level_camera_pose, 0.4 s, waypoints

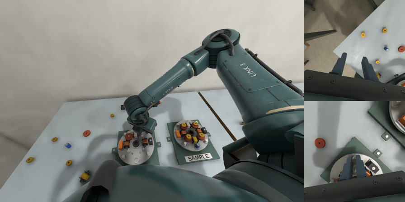R -29 433 263, 10 97 20, 89 0 -46, 10. L -525 319 94, 0 100 0, 75 0 66, 40. Base. Camera 1299, 0 68 74, 100 0 0
R493608316510597520589500454010 L369580274500600500575500566040 B500500500

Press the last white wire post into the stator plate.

R493610316511597520589500454000 L369580273
